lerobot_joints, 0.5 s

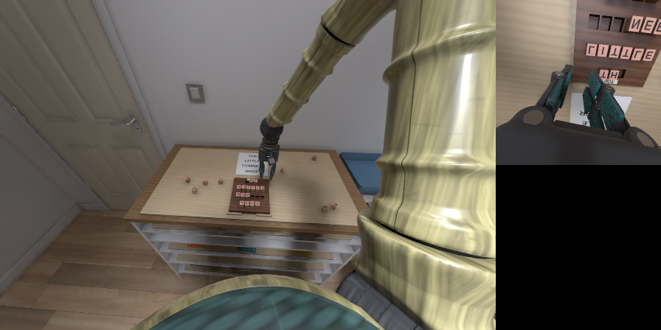R joints 150 17 -2 122 -27 -30 51, 605 -319 91, -1 1 -100, 60 80 0, 30. Torso joints 624. Head -22 41. Camera 129 -32 621, 70 -28 -66, -37 -93 0
{"j1.pos": 150.2, "j2.pos": 16.7, "j3.pos": -1.9, "j4.pos": 122.4, "j5.pos": -27.5, "j6.pos": -30.0, "j7.pos": 51.5, "grip.pos": 27, "t1.pos": 624.0, "pan.pos": -22.0, "tilt.pos": 41.1}

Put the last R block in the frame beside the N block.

{"j1.pos": 148.4, "j2.pos": 34.2, "j3.pos": 3.9, "j4.pos": 114.6, "j5.pos": -49.3, "j6.pos": -42.6, "j7.pos": 5.9, "grip.pos": 27, "t1.pos": 624.1, "pan.pos": -21.8, "tilt.pos": 41.1}
